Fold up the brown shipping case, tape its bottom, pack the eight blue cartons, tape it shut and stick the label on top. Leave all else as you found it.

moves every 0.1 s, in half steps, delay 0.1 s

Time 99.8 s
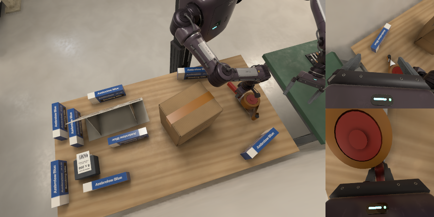C567 R626761381499600500416499446022e562662361 L667694342472579445410500544110e671623456

R499514502
R497514500500500497538
R497508500
hold
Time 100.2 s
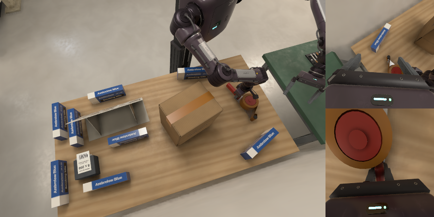C567 R626765381500600500416500446022e562665362 L667693343472579445410500544110e671623456

hold
hold
hold
hold
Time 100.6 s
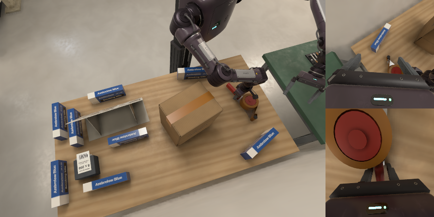C567 R626765381500600500416500446047e562665362 L668694342472579445410499544110e671624456

hold
hold
hold
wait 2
R496472502 L496512520487510500460
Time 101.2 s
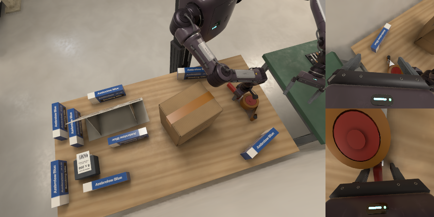C567 R626765381501600500416501446060e561665362 L667694342472579445410500544110e671624456

R496438502 L498526544473520499460
R500406500e504450483 L500540570458530497460
R499390504e505426481 L498546586448540497460
R499378502e513396484 L498554596441544496467
